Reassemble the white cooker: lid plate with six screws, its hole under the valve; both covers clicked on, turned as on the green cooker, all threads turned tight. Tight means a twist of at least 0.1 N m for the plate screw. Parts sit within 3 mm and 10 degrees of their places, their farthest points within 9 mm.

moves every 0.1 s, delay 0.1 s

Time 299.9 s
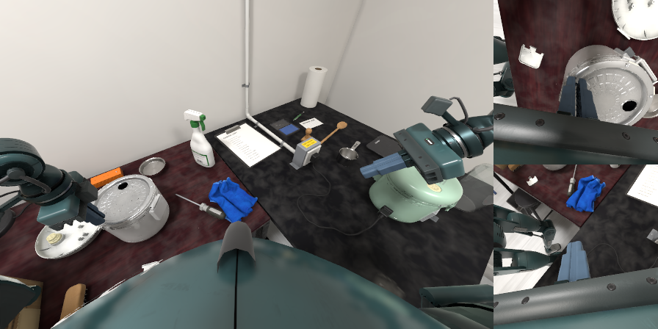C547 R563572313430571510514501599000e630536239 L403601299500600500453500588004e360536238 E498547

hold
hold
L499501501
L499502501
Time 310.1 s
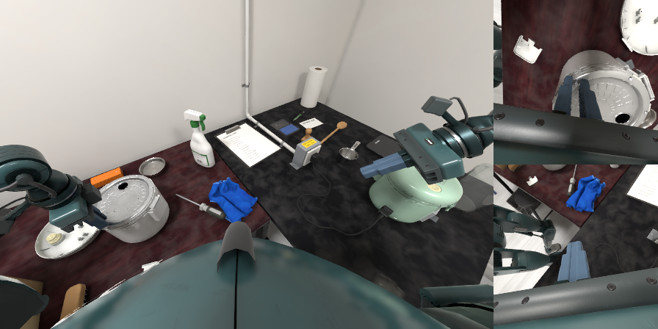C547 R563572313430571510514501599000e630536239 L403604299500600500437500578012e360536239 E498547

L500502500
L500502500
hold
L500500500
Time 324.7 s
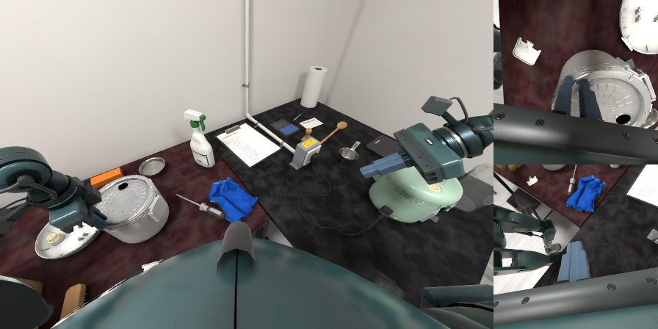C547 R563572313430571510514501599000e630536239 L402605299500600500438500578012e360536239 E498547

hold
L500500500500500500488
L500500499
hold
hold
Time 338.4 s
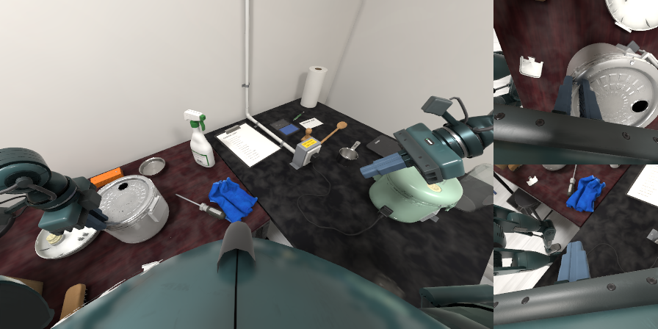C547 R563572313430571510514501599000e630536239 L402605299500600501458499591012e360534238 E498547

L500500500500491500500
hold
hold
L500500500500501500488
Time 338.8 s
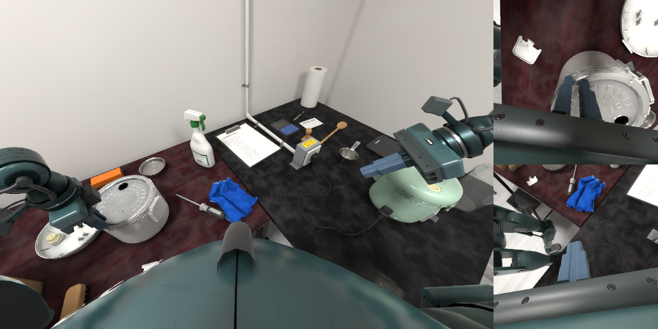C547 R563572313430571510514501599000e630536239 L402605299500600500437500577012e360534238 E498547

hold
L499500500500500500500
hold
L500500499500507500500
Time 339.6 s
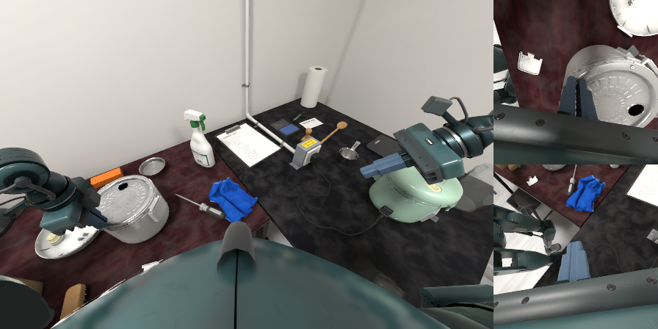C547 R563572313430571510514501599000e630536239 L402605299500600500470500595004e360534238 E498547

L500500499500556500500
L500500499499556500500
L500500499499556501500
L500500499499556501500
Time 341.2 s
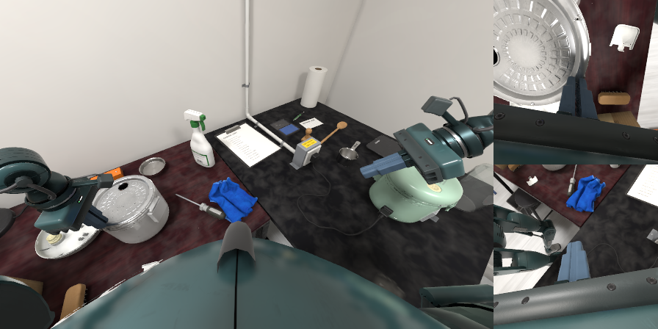C547 R563572313430571510514501599000e630536239 L402605299500600500510500400004e360534238 E498547

L500499500499556500500
L500499500500557500500
L500499500500556501500
L500499500500556501500
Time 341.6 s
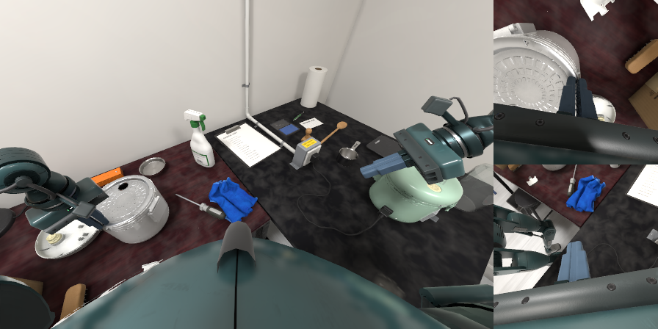C547 R563572313430571510514501599000e630536239 L402605299501600500432501426004e360533238 E498547

L500499500500557501500
L500499500500557501500
L500499500500556501500
L500499500499550500500
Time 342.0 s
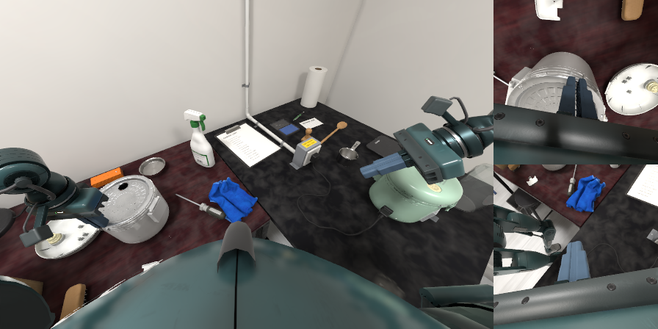C547 R563572313430571510514501599000e630536239 L402605299500600500400500500004e360533238 E498547

L500499500500528500500
L500499500500509501500
L500499500500502501500
hold
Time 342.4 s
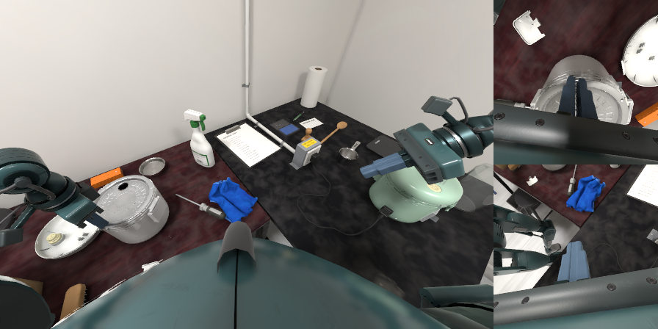C547 R563572313430571510514501599000e630536239 L402605299500600500411500545004e360533238 E498547

hold
hold
hold
hold
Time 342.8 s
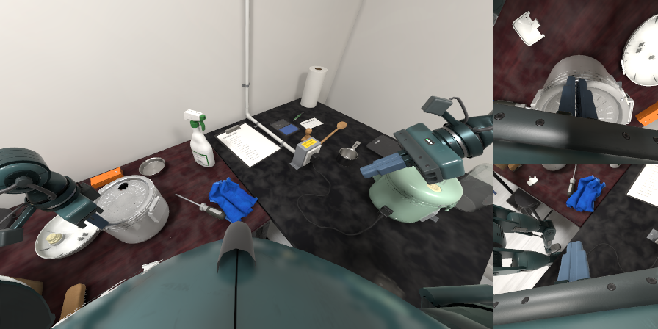C547 R563572313430571510514501599000e630536239 L402605299500600500411500546004e360534238 E498547

L500498500
hold
hold
L500499500500500500510
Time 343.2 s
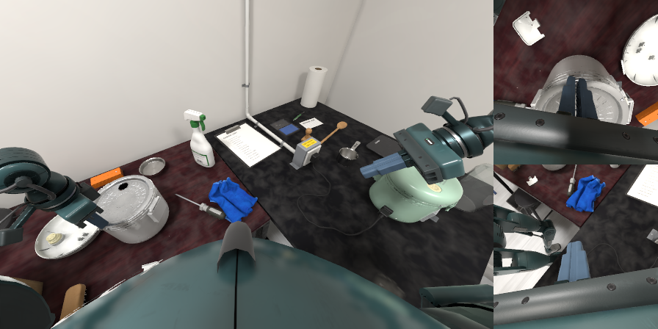C547 R563572313430571510514501599000e630536238 L402605299500600500411500545004e361534238 E498547

L500499500500500500509
hold
hold
L500500499500499500500
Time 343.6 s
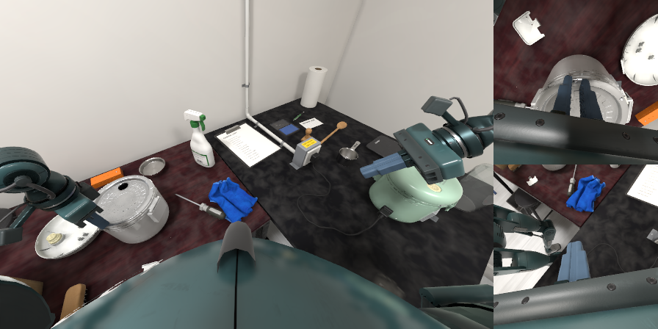C547 R563572313430571510514501599000e630536239 L402605299500600500411500545013e360533238 E498547

L500499499500483500500
L500499500500461500500
L500498501501449500500
L500498500501446499500
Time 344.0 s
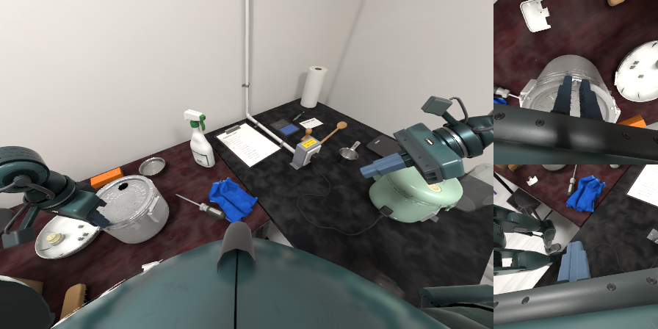C547 R563572313430571510514501599000e630536239 L402605299500600500400500509013e360533238 E498547

L501498500501444499500
L500498500500444500500
L500498500500444500500
L500498500501445499500
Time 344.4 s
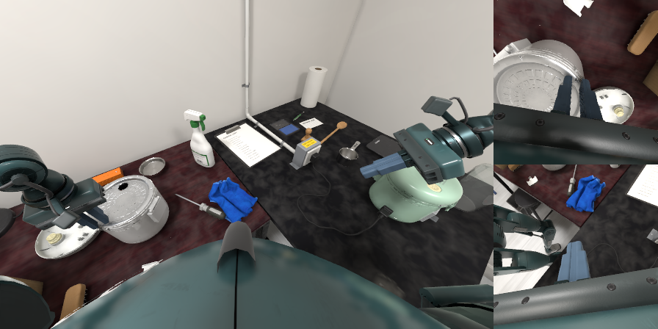C547 R563572313430571510514501599000e630536239 L402604299500600500426500433013e360533238 E498547

L500498500501445499500
L500498500500445500500
L500498500500444500500
L500498500501445500500
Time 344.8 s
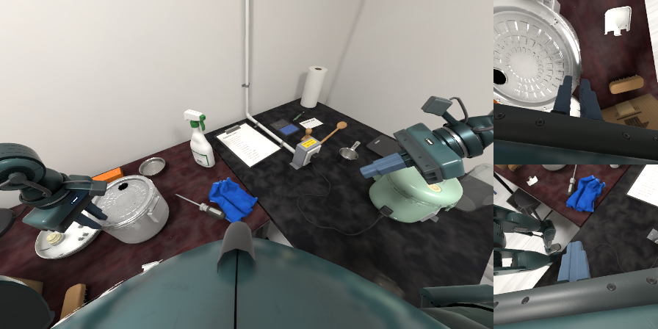C547 R563572313430571510514501599000e630536239 L402603299500600500500500400013e360532238 E498547

L500498500501445500500
L500498500501445499500
L500498500500461499500
L500499500500483500500
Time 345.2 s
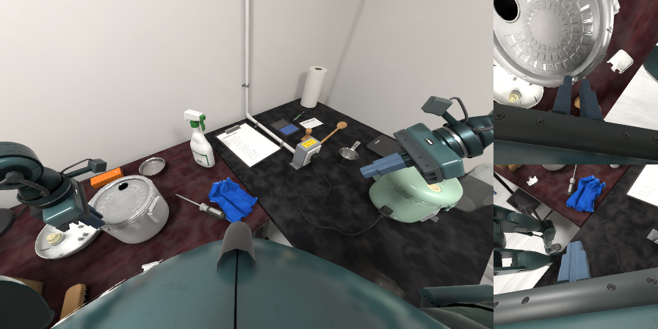C547 R563572313430571510514501599000e630536239 L402602299500600500571500430013e361532238 E498547

hold
hold
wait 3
L500501500
hold
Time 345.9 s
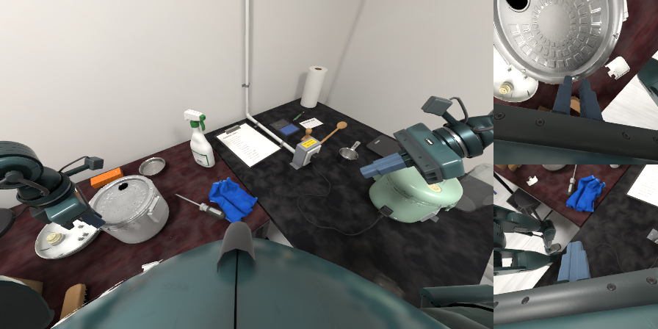C547 R563572313430571510514501599000e630536239 L402602299500600500576500435013e361532238 E498547

hold
hold
Le499506499
hold
hold
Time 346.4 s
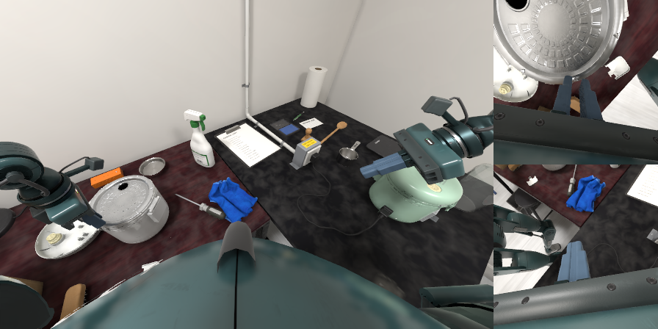C547 R563572313430571510514501599000e630536239 L402602299500600500576500435013e360533238 E498547

Le499504500
hold
hold
Le499503500
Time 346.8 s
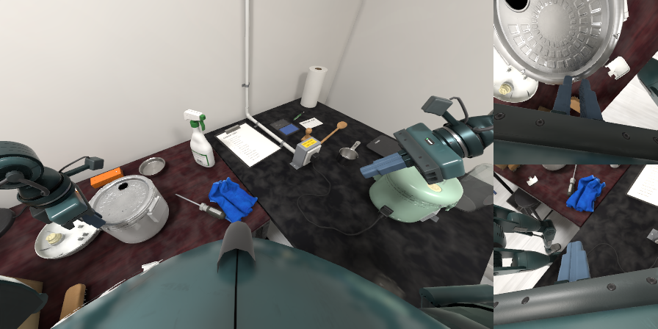C547 R563572313430571510514501599000e630536239 L402602299500600500576500435013e360534237 E498547

hold
hold
hold
Le499501500
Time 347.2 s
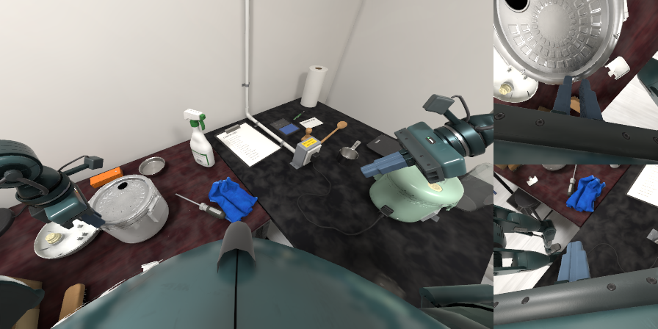C547 R563571313430571510514501599000e630536239 L402601299500600500576500435013e360534237 E498547

hold
Le499501500
Le499501500
Le499501500
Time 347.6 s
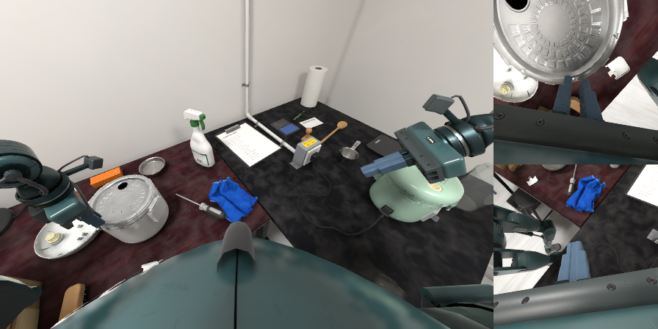C547 R563571313430571510514501599000e630536239 L402601299500600500576500435013e360535237 E498547

Le499501501
Le499501501
Le499501500
hold
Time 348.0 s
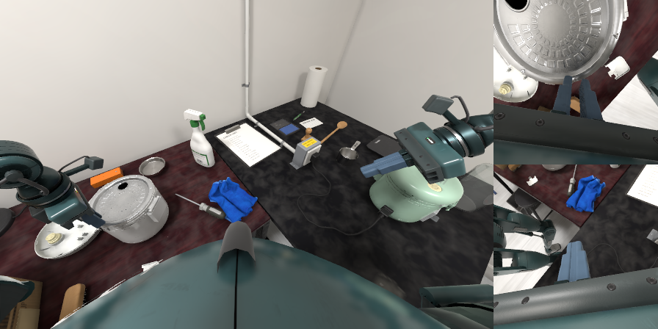C547 R563571313430571510514501599000e630536239 L402602299500600500576500435013e360535237 E498547

L500499500
L498490505501494499500
L496479511503487498500
L493479516504483498500
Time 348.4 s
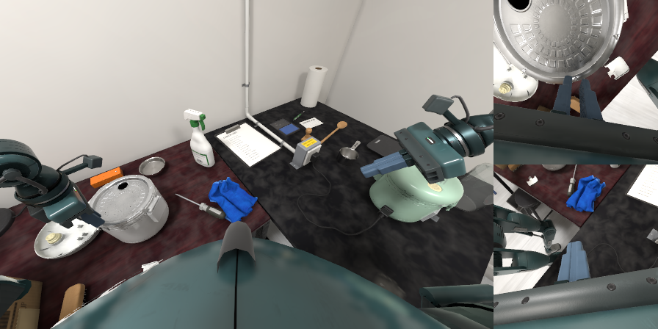C547 R563571313430571510514501599000e630536239 L402600300501600501578500438013e360535237 E498547

L490486520503482499500
L488490526504482499500
L487492530504482499500
L486492531504482498500
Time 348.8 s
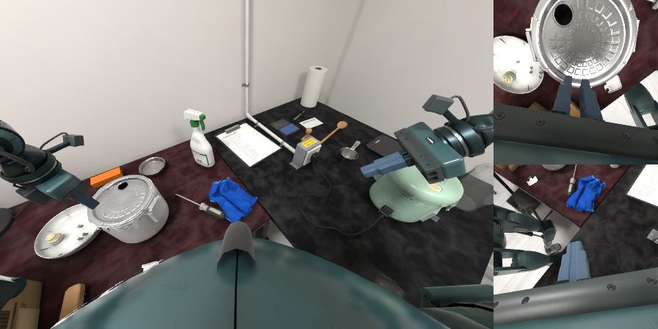C547 R563571313430571510514501599000e630536239 L398593308502600507592501461013e360537239 E498547

L485493531504483498500
L485494530504483499500
L484496531504482500500
L483499531505482501500
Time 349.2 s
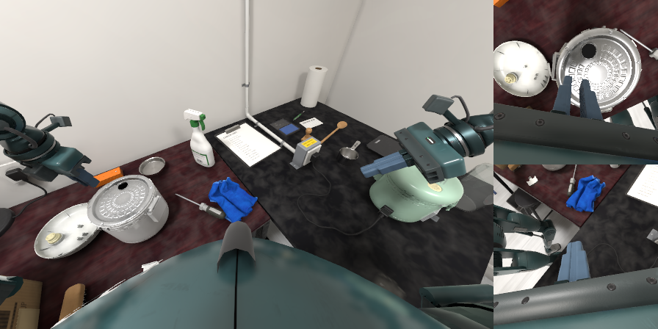C547 R563571313430571510514501599000e630536239 L392589322502599513599500487013e361542246 E498547

L483503530505482501500
L483505529504483501500
L482507529504483502500
L482508529505482502500
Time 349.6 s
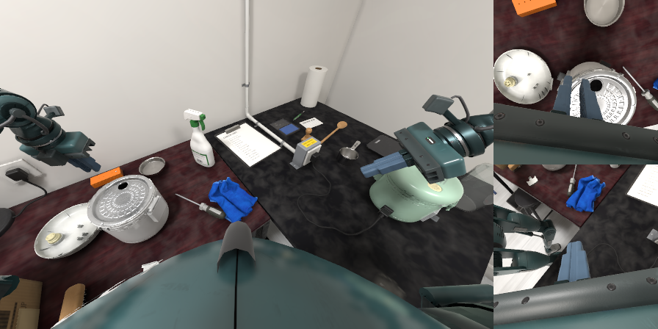C547 R563571313430571510514501599000e630536239 L384590336497598519599500514013e363548255 E498547

L482508529505482501500
L481508529504482501500
L481510528504482502500
L482513525504483503500
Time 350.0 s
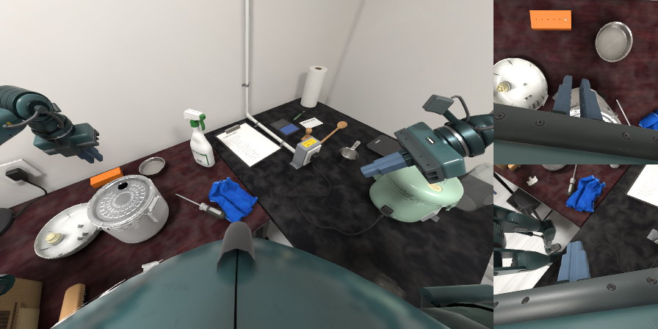C547 R563571313430571510514501599000e630536239 L376593349490597523592500540013e367553264 E498547

L481515523504483503500
L480517521504483503500
L480520519504482504500
L480522518503482504500
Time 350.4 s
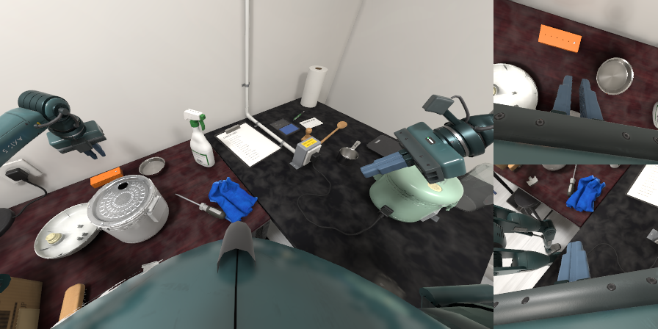C547 R563571313430571510514501599000e630536239 L368600359480595524578500563013e372557272 E498547

L480522518503482504500
L480522517503482504500
L481522516503483504500
L483523515503484504500
